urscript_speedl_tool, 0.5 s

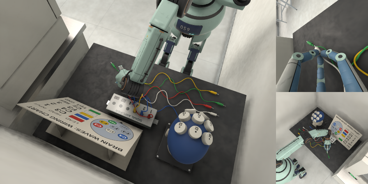R -89 804 469, -25 73 63, 26 68 -69, 7, tips 0 -18 147, 8 0 144, -8 0 144. Base. Camera 839, -1 91 42, 100 1 0

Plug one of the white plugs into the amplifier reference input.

speedl(in_tool([-0.032, -0.023, -0.149, -0.93, 0.03, -0.16]), a=5)
rq_move(242)
set_thumb([0.000, 0.000, 0.000])
set_index([0.000, 0.000, 0.000])
set_middle([0.000, 0.000, 0.000])
set_base([0.000, 0.000, 0.000])
